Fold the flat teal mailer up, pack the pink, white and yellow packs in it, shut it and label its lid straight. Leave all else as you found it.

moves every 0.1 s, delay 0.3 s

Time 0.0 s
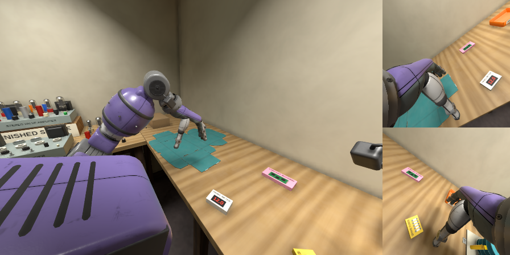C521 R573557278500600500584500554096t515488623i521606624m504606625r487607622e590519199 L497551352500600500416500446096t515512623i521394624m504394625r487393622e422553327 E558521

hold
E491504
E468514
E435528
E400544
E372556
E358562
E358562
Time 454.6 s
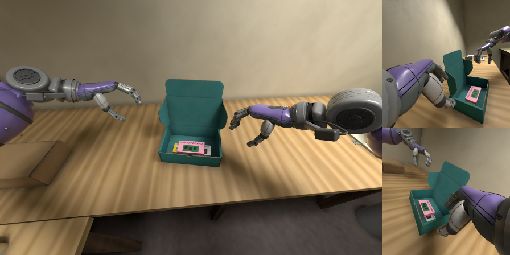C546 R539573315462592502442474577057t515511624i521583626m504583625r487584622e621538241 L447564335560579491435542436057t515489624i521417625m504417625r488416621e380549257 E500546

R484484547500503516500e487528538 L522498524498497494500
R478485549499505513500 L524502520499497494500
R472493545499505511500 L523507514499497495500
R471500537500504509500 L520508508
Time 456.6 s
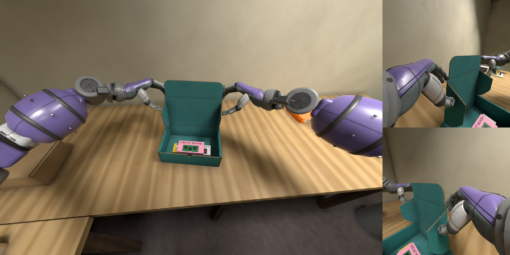C546 R524568345426567507475463589047t515517624i521578625m504580625r487578622e611547261 L472568350574567493458537417045t515482624i521423625m504421625r488421621e391555270 E500546

R496504500494506501500t499497502i500493499m500497501r500492500 L504504499494494500500t499514505i501495502m500496502r500505500
R496504500493505500500t499497502i500492499m500497501r500492500 L505504499493495501500t500506503i501499501m500498501r500505500
R495505500493505500500t499501501m500496500 L504503500493495501500t501498500i500502500
R495505501493506500500t500507498m500497499 L504504501494495501500t501496500i500503500m500502500r500503500
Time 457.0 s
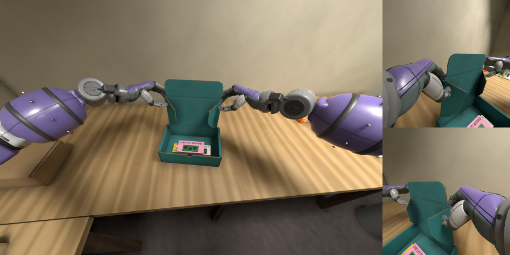C546 R522570345426567508485472595014t516538620i520566624m504569624r488572622e612544263 L474570350574566493467528410020t515466622i520432624m504430624r488428621e389551270 E500546

R495506501493506501500t501510496i500494498m500497499 L503504501494494501500t501497500r500502500
R496505501493506501500t501511496i500492498m500497499 L503503501493494501500m500501500
R496504501493506501500t502518492i500486495m500495498 L503503502493494501500t501497500i500502500m500502500r500502500
R496504502493506500500t502518492i500484494m500495498 L503503502493494501500
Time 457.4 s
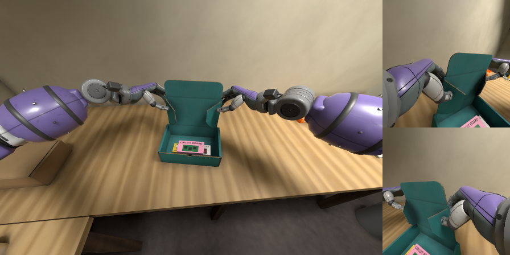C546 R521571345426567508492480598011t515537622i520562624m504565624r488564622e611544263 L475571350574567492472520406023t515469623i521433625m504429625r488433621e389549271 E500546

R496505502493506500500 L503503502493494501500r500502500
R496505501492505501500t502520490i499480492m500493498r500495500e496499506 L502502502493494501500t500497500i500502500m500502500r500502500
R495505501492505501500t502521489i498479491m500492498r500494500 L502503502494494501500
R496506502493505500500t502522489i497478491m500492498 L502502503494494501500t501497499m500502500r500501500
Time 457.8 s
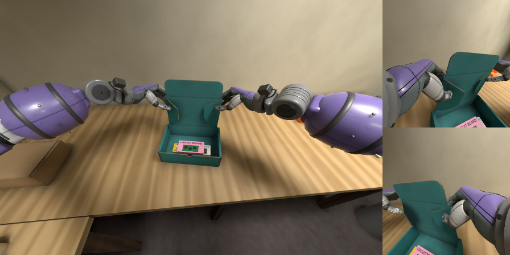C546 R521572346426567508501488599001t516544619i521560623m504560622r488564622e610546265 L476572350574567492480511403019t515467623i521435625m504431625r488435621e389546272 E500546

R496507501495504500500t503524488i499478491m500491497r500497500 L502503502496496500500t501496499i500502500m500502500r500502500
Rt503525487i499478490r500498500 L501501501498498500500
Rm501490496r500497500 L501501501
Ri499477490r501493497 Lt501496499i500503499m500501500
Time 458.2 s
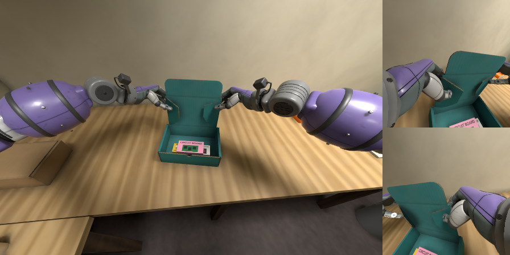C546 R520572347426567509509497600000t515544619i521558623m504558623r488559622e609545267 L477573351574567493489502401016t515466623i521436625m504433625r488437621e389545273 E500546

Lt501494499i500504499m500502500
Lt501493498r500502499
Lt501493498i500505499m500502499
Lt501492498i500506498m500502499
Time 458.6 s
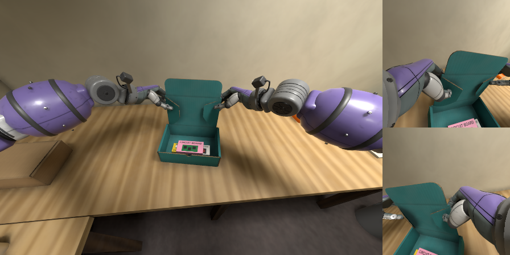C546 R520571348426566509511498599000t515544620i520558624m504558623r487558622e608546267 L477573351574567493490500400013t515464623i521437625m504435625r488438622e389545274 E500546

Lt501492497m500502499
Rm500490494 Lt501491497i499507498m500502500
Lt501491497m500502500
Lt501491497i499507498
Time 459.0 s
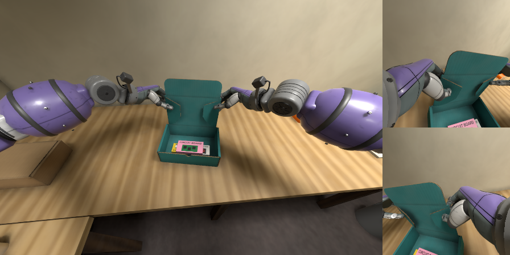C546 R520572347426566509511498599000t516543620i523557624m505557623r488557621e608546267 L477573351574567493490500400007t515461622i521439625m504438624r488439621e389545274 E500546

Lt501490496i500508497m500502499
Lt501489496i500509497m500503499
Lt501488495i500510497r500501500
Lt501487495m500503499
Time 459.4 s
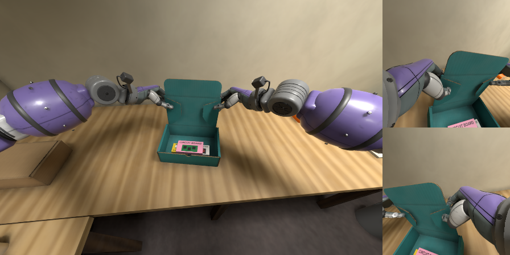C546 R520572347426566509511498599000t516543620i523557624m504557623r488557621e608546267 L477573351574567493490500400002t515458622i521441624m504440624r488440621e390545274 E500546

L500500501t501485494i500511496m500504499r500501500
Rt501526487m500489494 Lt501484494i500512496r500502500
R496507495502499500500 L499501497503500499500t501483492i499513495m500505498
R496507487507499501500 L499503490509500497500t502481491i499514495
R495508481512499501500 L498505484513501495500t502480491m501506498r500503499e486504481
R495508479514499502500 L497506482515501494500t502479490i499515494
R495509480514498502500 L498508483515501494500t502477489
R495511481515498503500m502488493 L498509484515501494500t502476488i499515494
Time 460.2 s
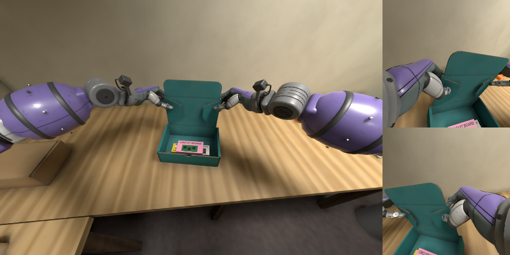C546 R520572346425565512511493599000t516543621i523557624m503557623r488556621e609547265 L477573350575566496491505401001t515458622i521442624m504441624r488441621e388545271 E500546

R495512482515498503500 L498510484514501494500t502475487i500516493m500506497
R495514482515498503500 L499512484514502494500t503474487i500517493
R495515484515498503500 L499513486514502495500t503473486m500507497
R495516484515498503500 L499514486515502495500
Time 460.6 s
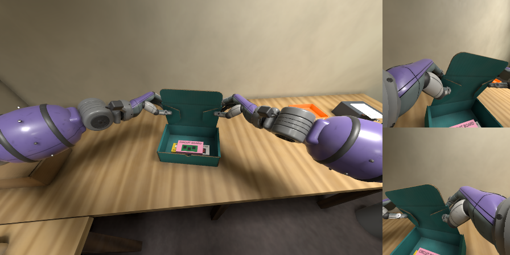C546 R519572338423559525510472596000t515543621i523557624m504557623r488557621e612553256 L476574343580559509491528404001t515458622i520442624m505442624r487442621e383548263 E500546

R495517485515498503500 L499515487515502494500t503471484i498518492r501504499
R495518486515497503500 L499516488515503494500
R496520488514497504500r500496499 L500518489514503494500t504469483i499518492m500508497
R497521489513497504500 L500519489513503494500t504469482i500519491
